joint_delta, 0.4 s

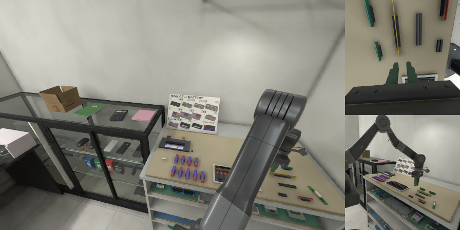R joints 22 52 68 0 60 58, 589 -278 925, 0 1 -100, -99 -17 0, 18. Torso joints 486. Base. Camera -84 33 1552, 80 33 -50, 38 -93 0

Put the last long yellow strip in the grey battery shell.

R547559385497554455500 B500500500
